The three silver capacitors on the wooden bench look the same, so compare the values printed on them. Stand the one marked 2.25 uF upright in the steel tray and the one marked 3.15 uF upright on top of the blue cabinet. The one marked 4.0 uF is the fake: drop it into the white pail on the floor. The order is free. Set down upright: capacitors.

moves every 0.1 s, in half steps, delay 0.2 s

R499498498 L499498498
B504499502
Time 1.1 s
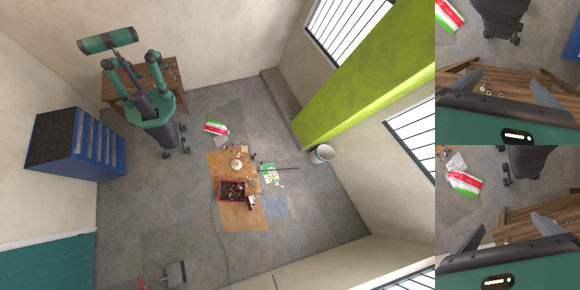C567 R335831624500600500403500477110e346722557 L258840599500600500403500476110e255723537

B514496508
B526491516
B538487522
B548485528
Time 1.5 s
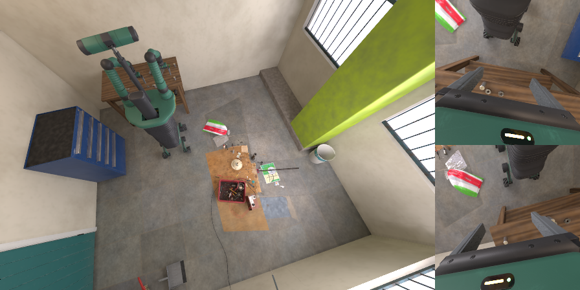C567 R332830632500600500404500473110e345722565 L256839604500600501404500473110e255723542

B555484532
B558483533
R499496498 B557483533
B552484531
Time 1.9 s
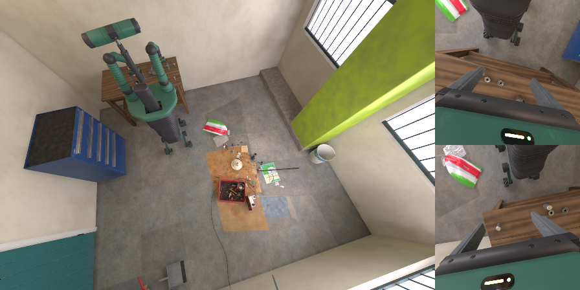C567 R322831661500600500407500464110e342722592 L249840626500600500407500464110e254723562

B545486526
B535489520
B523493513
hold
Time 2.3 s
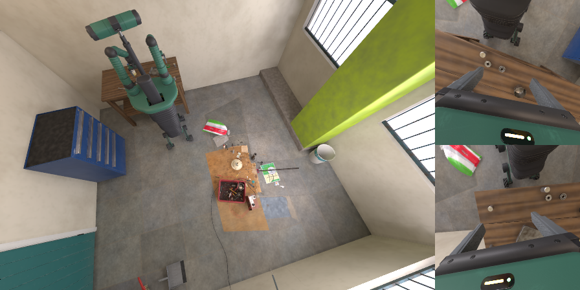C567 R312831681500600499410500457110e337722615 L242840641500600499410500457110e251723578

hold
hold
hold
hold
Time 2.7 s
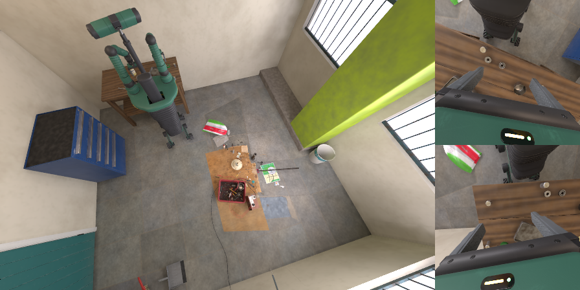C567 R312830681500600500410500457110e336722618 L241839640500600500410500457110e251723579

hold
hold
hold
hold
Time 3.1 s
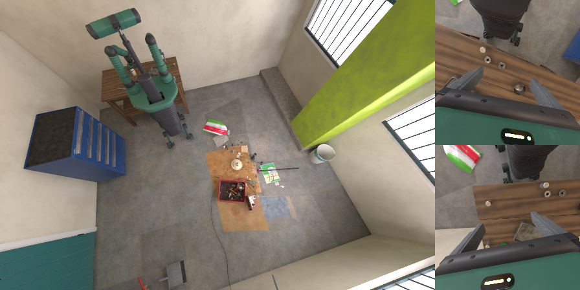C567 R312831681500600500410500457110e336722618 L241840641500600500410500457110e251723580

hold
hold
hold
Le492500500
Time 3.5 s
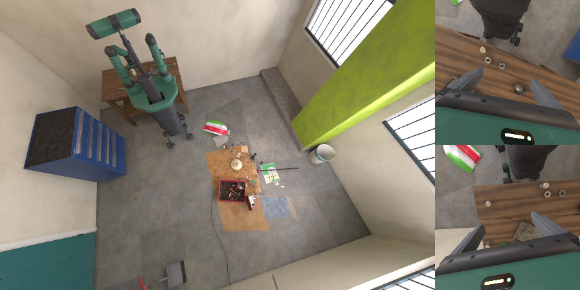C567 R312831681500600500410500457110e336722618 L241840641500600500410500457110e251723580

hold
Le483500499
hold
Le479502500
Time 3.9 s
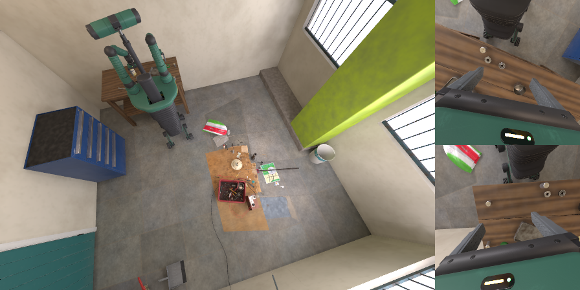C567 R312831681500600500410500457110e336722618 L242840641500600500410500457110e249723579

hold
Le477502498
Le475502499
Le473504499
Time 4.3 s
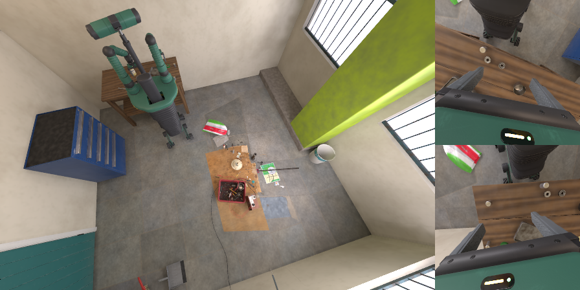C567 R312831681500600500410500457110e336722618 L241840641500600500410500457110e245723579

Le473504499
Le468506499
Le464508498
Le458510499
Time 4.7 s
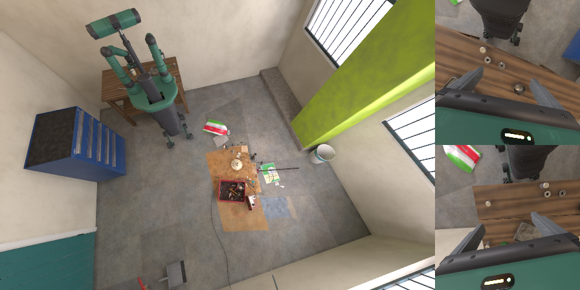C567 R312831681500600500410500457110e336722618 L241840641500600500410500457110e239724578

R500498500500500500460 L499498498500500500460e454512499
R503508512501494502500 L504506499502496501500e466510505
R508522529503486503500 L511518503503492503500
R512536551504478505500 L521530507506486507500
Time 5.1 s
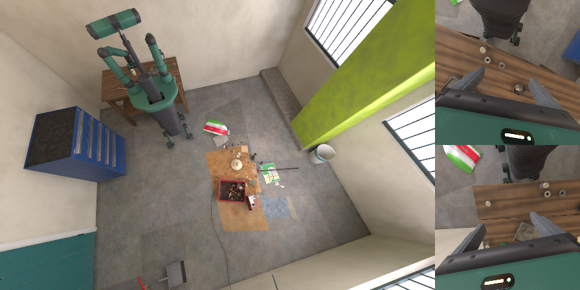C567 R312832683499600500411499454085e335722619 L242841641499600501411500455083e231726578

R515548568504472507500 L525538507509482510500
R518554578506468507500 L529542508509478510500
R519556580506466507500 L532544510509478510500
R516556579507466509500 L530546510511476509500
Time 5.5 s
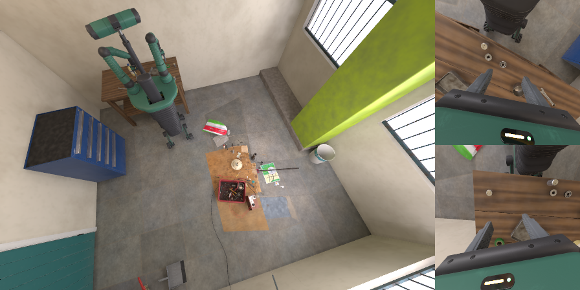C567 R315843698495600502423497437070e332727633 L247850643493600505418497443070e233727585

R516556579507466509500 L529546508512476511500
R516556579509466508500 L531546508512476511500
R516556577509466508500 L531546508512476511500
R518556578509466508500 L529546508511476509500
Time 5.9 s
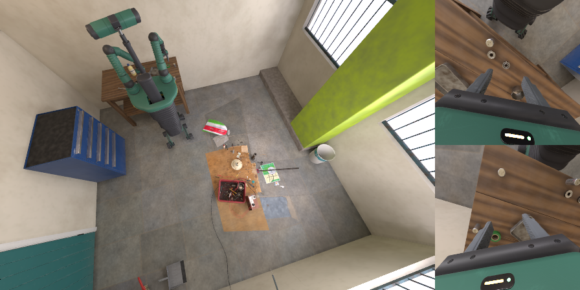C567 R318856715488599503441496419070e334736650 L253861645483598510429495429070e239730597

R516556579507468509500 L527546509511478509500e539534557
R514556579507468509500 L527546509512478511500e541538557
R514556577507466509500 L527546509512476511500
R516554577509466510500 L529546508513476509500
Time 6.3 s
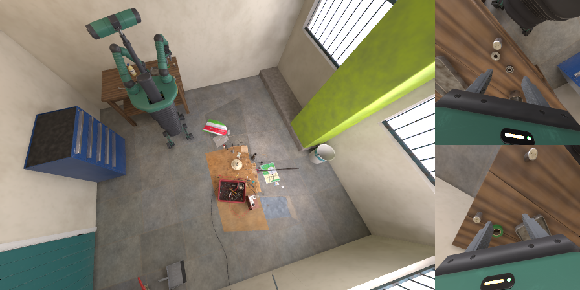C567 R321867730483598503460495408070e340752666 L259870647475596513441495420070e248737609

R516554577509466510500 L529544506513476509500e546550551
R513552573509468508500 L526540505511478509500e529554552
R511548570506470507500 L522538504509482508500e518556547
R509538554505476505500 L515530502506486507500e512546534
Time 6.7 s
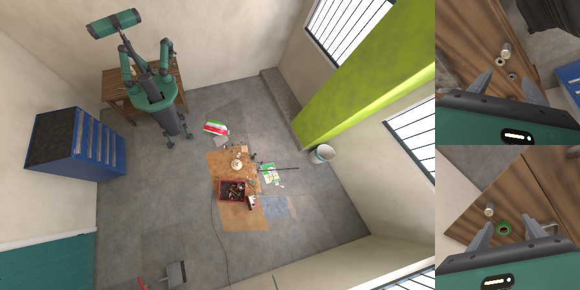C567 R325879746476597501484497401070e346773677 L265880649465593515456498410070e257747620

R506526536505484505500 L511518501505490505500e507534523
R503510518505492503500 L506508498505494503500e504520513
R501500504
hold
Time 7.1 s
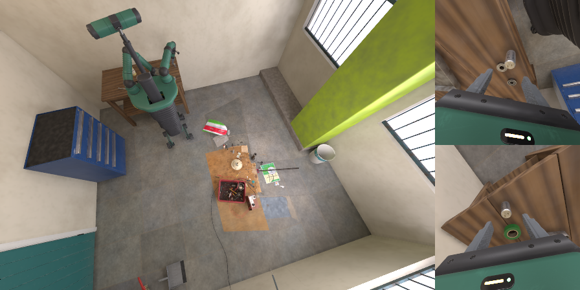C567 R326886755472596500498499400070e347792681 L268885650460590515464500407070e259755626

hold
hold
hold
L499496498
R498492494 L499494496
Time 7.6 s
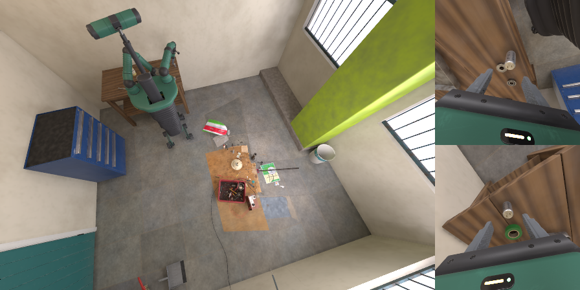C567 R326886755472596501498500400070e347792681 L268885650460590516463500407070e259755626

R498492492
hold
hold
hold
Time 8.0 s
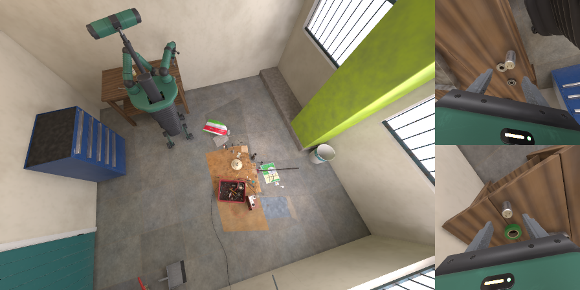C567 R326885755472596501498500400070e347790681 L267885650460590516463500407070e259755625

R499518496500500500485 L499520498500500500485e495526518
R499540496 L499542498
R496556495 L500554500
R497556497 L500556500e502554529
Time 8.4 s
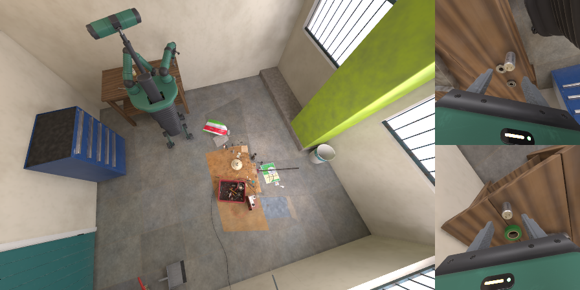C567 R326890755472596500498500400055e347795681 L268889650460590515464500407055e259759628

R498550494 L501552498e497552526
R498540494 L499542496
R496520495 L499522496
hold
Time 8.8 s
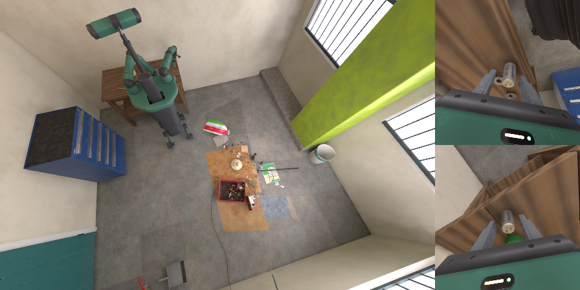C567 R326902754472596500498499400055e346805681 L268902650460590515464500407055e260769633

hold
hold
hold
L499498498
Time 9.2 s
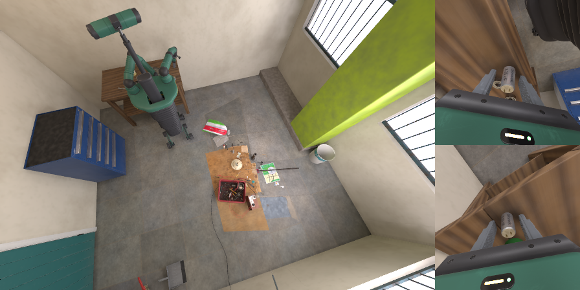C567 R326902754472596500498500400055e345806681 L268902650460590516463500407055e260770634

R501496496500500500460 L499498498500500500460
R501496496500500500460 L499498498500500500460
R499496496502500499460 L499498498500500500460
R498496494502500499463 L499498496500500500462
hold
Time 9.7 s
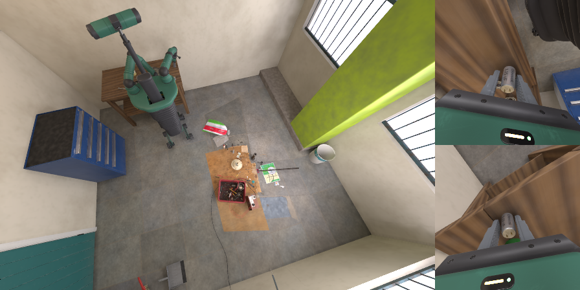C567 R326902755473596501498500400026e346806681 L268902650460590515463500407026e260770634

hold
R500480494 L499482498
R501454489 L499456498
R505426482500502500500 L499430504500504500500
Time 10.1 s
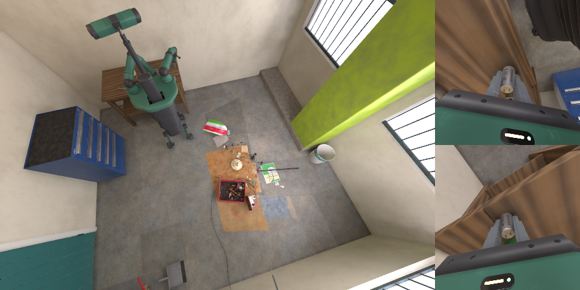C567 R326902754473596501498500400026e346803681 L268901650460590515463500407026e260769633

R513406471500504500500 L498412513500510500500
R527402463498512501500 L496420528500520500500
R546412456498524501500 L494446545500528500500e472468481
R563428451498532501500 L496472557500534500500
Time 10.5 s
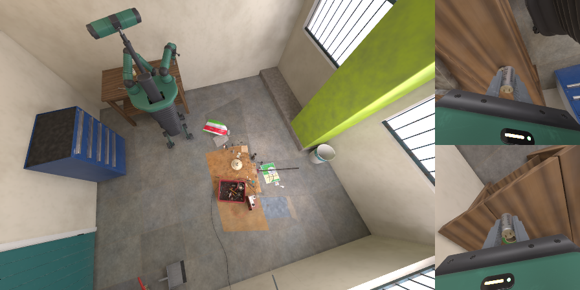C567 R329885750473596503493501400026e350780679 L268885654462591519456500410026e256756626

R571440449498536501500 L497488563500538500500
R575448448498536501500 L499496561502538499500
R575450448498536501500 L498496559502538499500
R575450448498538501500 L496496559502538499500
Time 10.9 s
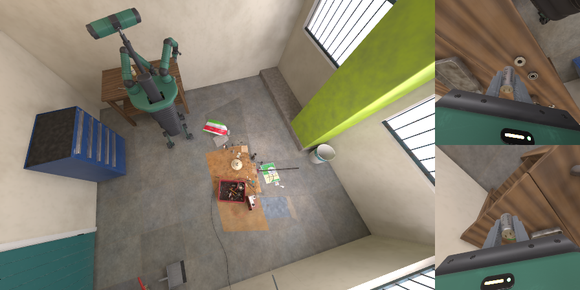C567 R345871739474596511465501406026e358759669 L267882668469591529432500427026e251754626

R575452450498538501500 L496496557502538499500
R575452450498538501500 L496496557502538499500
R575450450498538501500 L498496559502538499500
R575450448498538501500 L498498559502538499500
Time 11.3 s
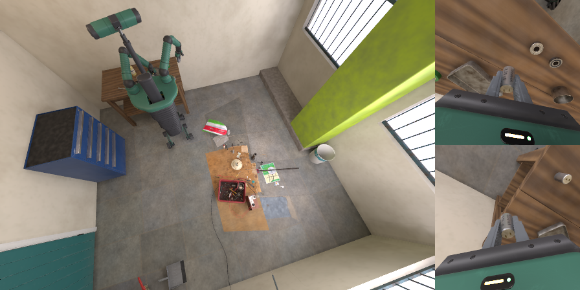C567 R359862730477596517443501418026e363747658 L266882680477591536416500446026e248755626

R575450448498538501500 L497498557500538500500e471520508
R575452450498538501500 L498498559500538500500
R575452450498538501500 L497498563501536498500
R575452448500536500500 L497502569501536498500
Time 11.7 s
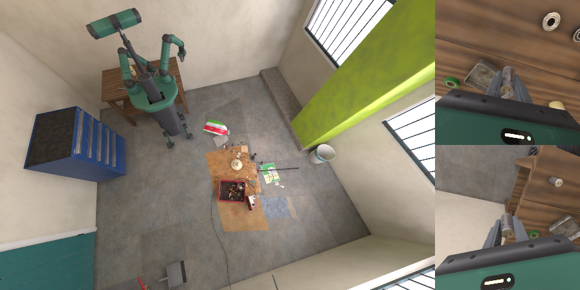C567 R375852719482596522422500437026e364738647 L266882693488591540404499472026e242759628

R575450448500536500500 L497506576502538499500
R573452450498536501500 L497512584502534499500
R569454451498536501500 L495522591502522499500
R557462459500530500500 L493526585502512499500
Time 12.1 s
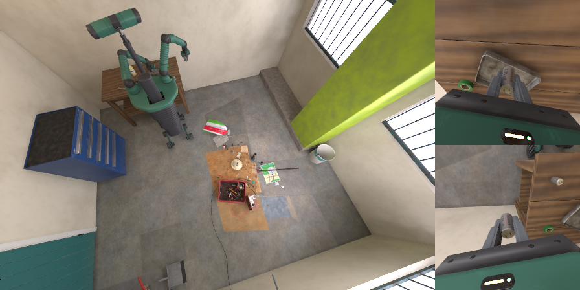C567 R391842709488596526408500460026e364732637 L265884709499591542400500498026e236769631

R543470469499522498500 L494522566
R526482480499512498500 L496514538
R510490491500504500500 L500504515
hold
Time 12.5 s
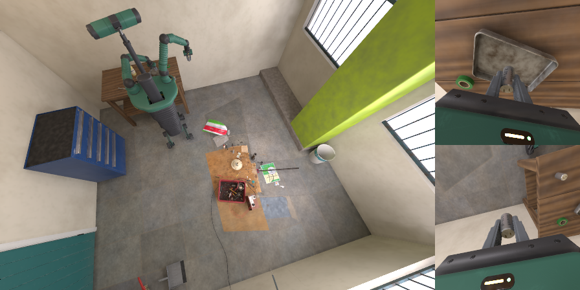C567 R401837702494596527403500476026e363729632 L264890724501591542400500503026e235783636

hold
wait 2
R499496496
L498496494
hold
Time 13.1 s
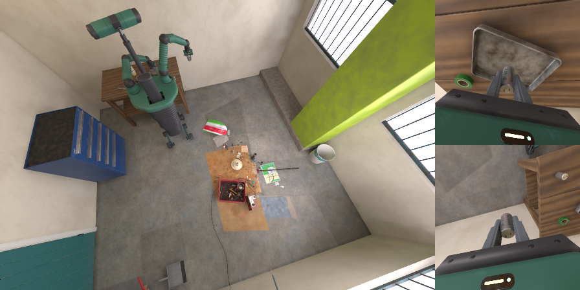C567 R401836702493596527403500476026e363729632 L264890724501590543400500503026e236784636

L499496496
hold
hold
L499516498
L499534498
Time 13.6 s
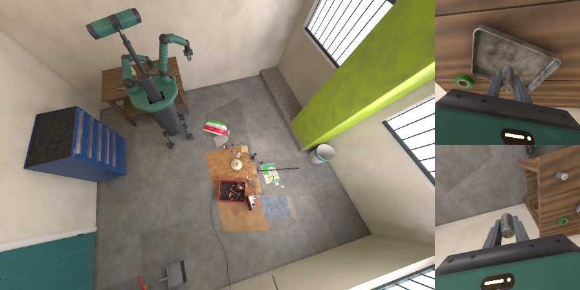C567 R401836702493596527403500476026e363729632 L264889724501590543400500503026e236783636

L499540496e504536507
L499534496
L499526496
L499520498500500500529
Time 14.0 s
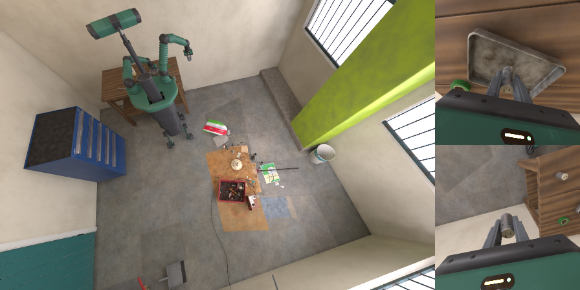C567 R401836702493596527403500476026e363729632 L264898724501591542400500503026e236790637

L499510498
hold
hold
L499492496
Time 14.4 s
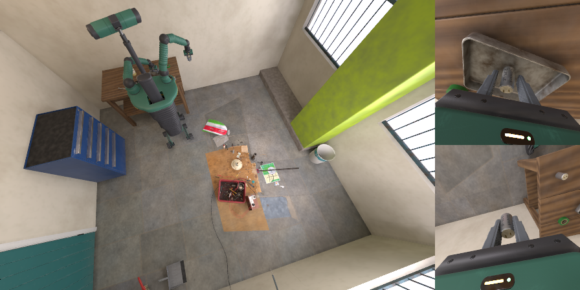C567 R401836702493596527403500476026e363729632 L264901724501591542400500503055e237792637

L498472492
L499446490
L500420485
L507410479
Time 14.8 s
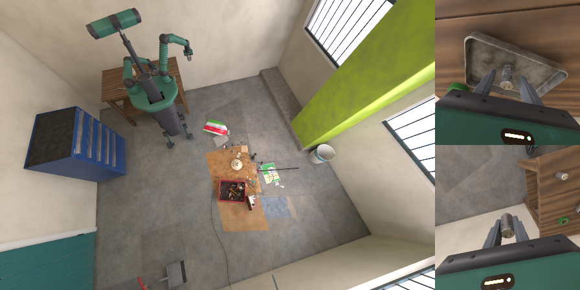C567 R401836702493596527403500476026e363729632 L264895723501591542400500503055e236787637

L533426470498504501500e496446485
L556452463496508501500e506468492
L546476472496506499500e496500499
Le473528501
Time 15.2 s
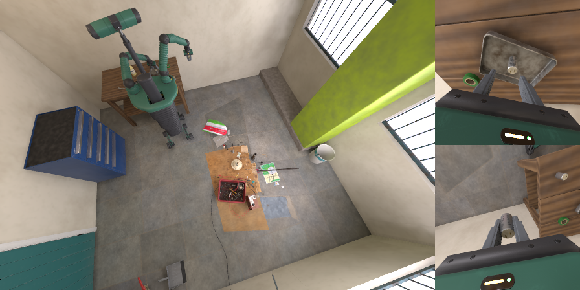C567 R401836702493596527403500476026e363729632 L272880717502591541400500506055e235775634

Le459548503
L496498499500500500500e459554501
Le462554498
L507496494500502500515e470552498
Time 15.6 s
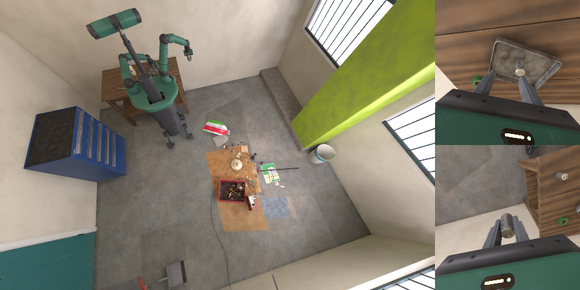C567 R401836702493596527403500476026e363729632 L273880717503591540400500507055e228782633

L540498480498506501500
L575502464496510501500
L596504456494512502500
L597504454494512502500
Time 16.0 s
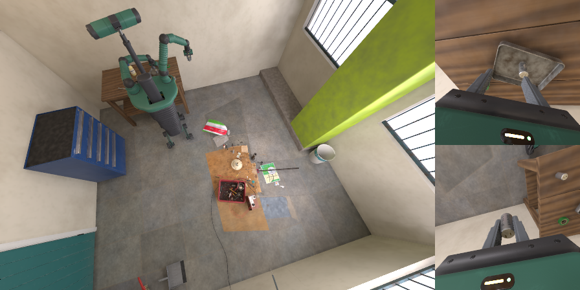C567 R401836702493596527403500476026e363729632 L283881712504592538401500512070e228788634

L595504452494514502500e552506514
L593504453494514500500e549514513
L593504455492514500500e555516511
L593502455492512502500e563512509
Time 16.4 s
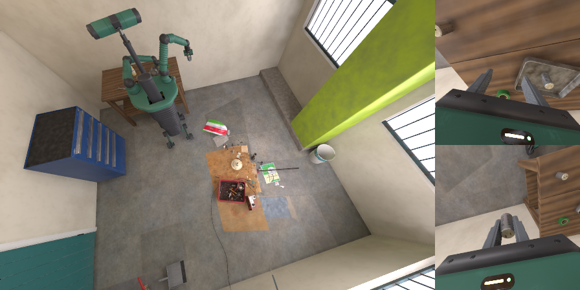C567 R401836702493596527403500476026e363729632 L304882703507594533402500521070e238789637

L593504453494512502500
L595504452494512500500
L589502456494512500500
L582502460494512502500e560520498
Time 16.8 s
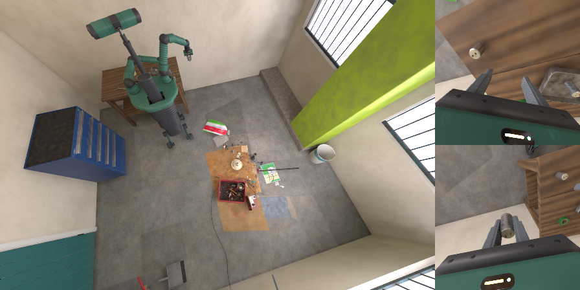C567 R401836702493596527403500476026e363729632 L322884695508596528404500529070e252791639

L564500467496510501500e548528499
L543500477498506501500e529530498
L521498488499504498500
hold
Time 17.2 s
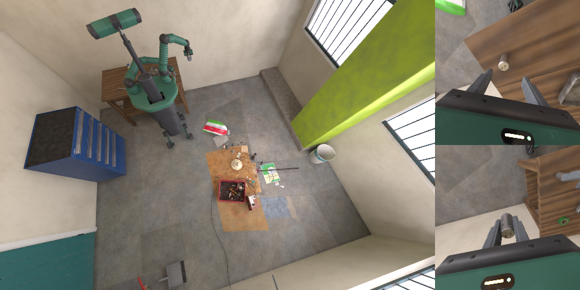C567 R401836702493596527403500476026e363729632 L336885688509597524407500536070e262795639

hold
hold
hold
hold
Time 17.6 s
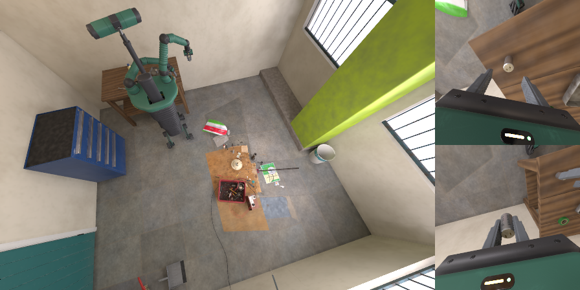C567 R401836702493596527403500476026e363729632 L337885688510597524407501536070e262796639

L499520496500500500485
L499544496e510540499
L499556496e506562498
L501556496e503568495
L499552498e509562493
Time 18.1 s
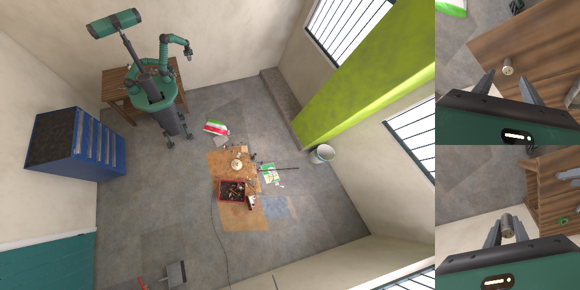C567 R401837702493596527403500476026e363729632 L337893688510597524407500536055e262803639

L499544496e506554492
L499524496e507532496
hold
hold
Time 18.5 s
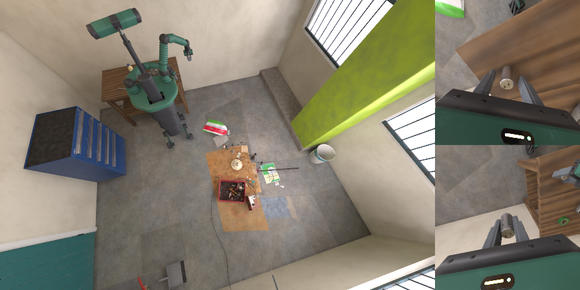C567 R401836702493596527403500476026e363729632 L337902688510597523407500536055e263813637

hold
L499496498
hold
L499496498500500500460
L499496496500500500460
L499496496500500500460
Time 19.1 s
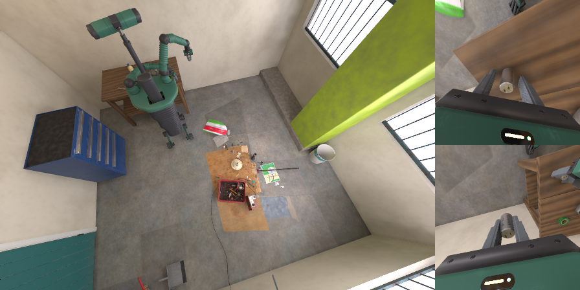C567 R401836702493596527403500476026e363729632 L337902688510597524407500536051e263813637

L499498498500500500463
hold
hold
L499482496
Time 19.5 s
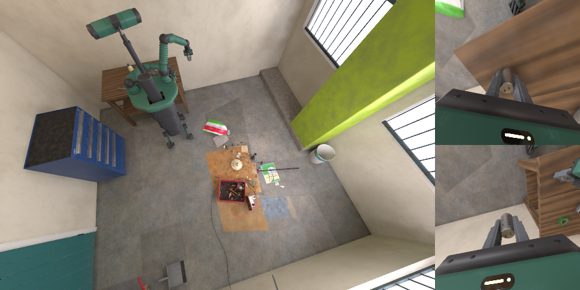C567 R401836702493596527403500476026e363729632 L337902688510597524407500536026e263813637

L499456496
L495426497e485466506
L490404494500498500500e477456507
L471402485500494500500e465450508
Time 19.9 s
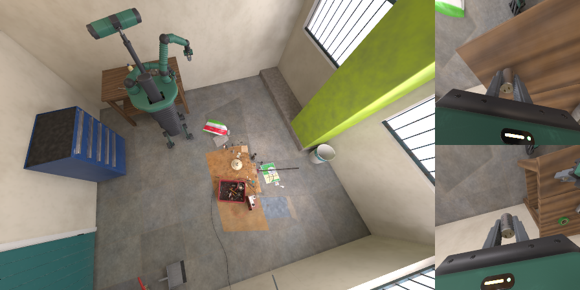C567 R401837702493596527403500476026e363729632 L337894688510597524407501536027e261809638

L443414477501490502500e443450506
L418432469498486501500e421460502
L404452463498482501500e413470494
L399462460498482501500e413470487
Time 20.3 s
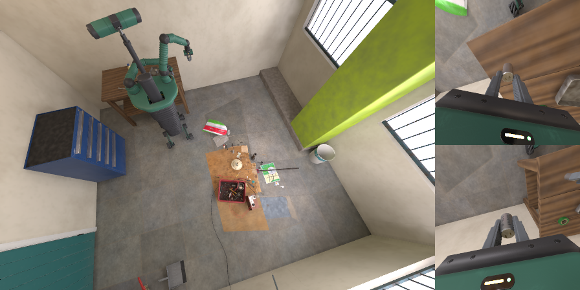C567 R401837702493596527403500476026e363729632 L329878685509596526405500532027e247799639

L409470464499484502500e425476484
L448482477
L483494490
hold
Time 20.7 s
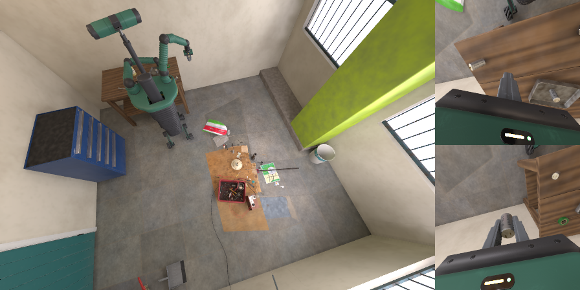C567 R401836702493596527403500476026e363729632 L310871678506596527402501520000e231794636

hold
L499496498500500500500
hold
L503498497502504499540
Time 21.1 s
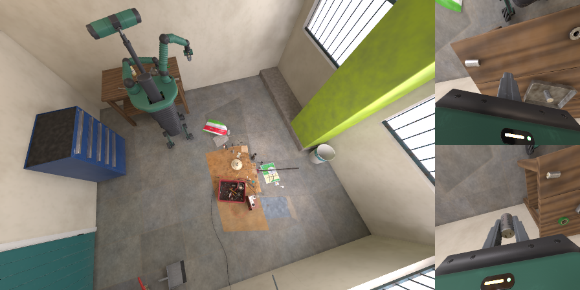C567 R401837702493596527403500476026e363729632 L310871677505597526402500520000e232794636

L511502501502512499540
L521506502501522498540
L528510504501530498540
L533512507501536498527
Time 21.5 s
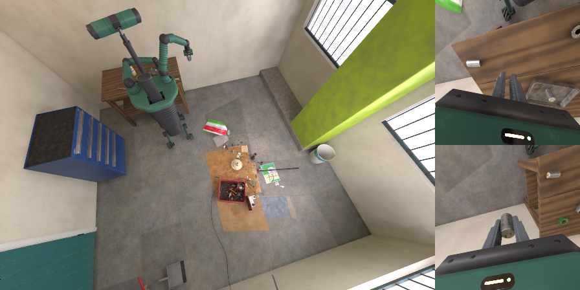C567 R401836702493596527403500476026e363729632 L312872678508596526404501528033e232794636

L536512509501538498500e518520505
L535512507503538497500e514524504
L535512507503536497500e516518504
L533510507504536499500e518516503
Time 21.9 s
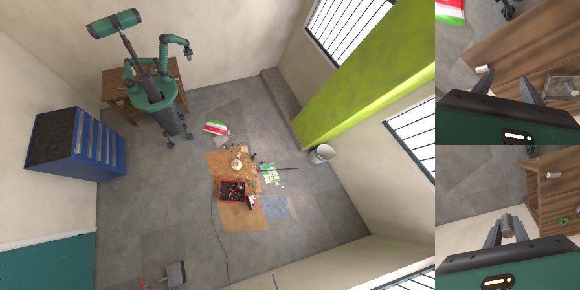C567 R401836702493596527403500476026e363729632 L320875680516596523415502553060e235798637

L535512505502536499500
L537512504501536498500
L535510507503538497500
L535510505503538497500
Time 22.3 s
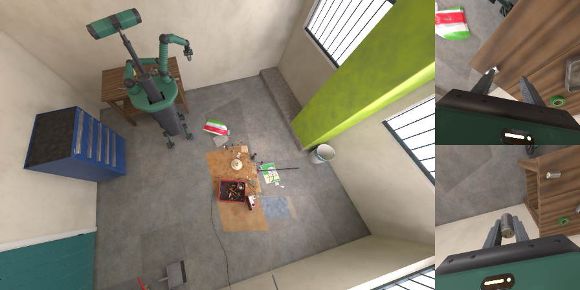C567 R401836702493596527403500476026e363729632 L326878682522596520430501572060e240801638

L535512505501536498500
L535512505501536498500e529526500
L535512505503538497500
L533514505503538497500
